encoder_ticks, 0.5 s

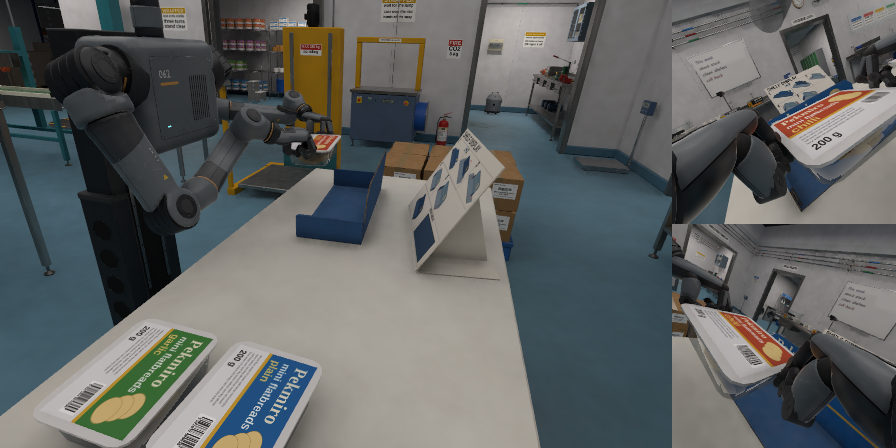R joints 26 1 -80 111 -23 -67 66, 326 278 165, 22 44 -87, 75 50 44, 0, tips 24 44 81, 23 47 124, 6 44 75, -13 41 67. L joints -51 40 42 103 -56 60 116, 305 497 161, 34 -35 -87, -90 14 -41, 0, tips 24 -44 81, 24 -49 124, 6 -44 75, -13 -40 67. Torso joints 715. Base. Camera 755 -820 476, -26 87 -42, 96 30 3
2340,2062,1139,3308,1790,1287,2798,0,24,44,81,23,47,124,6,44,75,-13,41,67,1469,2502,2525,3222,1407,2726,3369,0,24,-44,81,24,-49,124,6,-44,75,-13,-40,67,715,0,0,2048

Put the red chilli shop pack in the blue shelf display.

2327,2060,1116,3257,1761,1334,2831,0,24,45,81,24,59,127,6,44,75,-13,40,67,1488,2483,2494,3196,1387,2729,3331,0,24,-44,80,25,-59,126,6,-44,74,-13,-40,67,715,0,0,2048
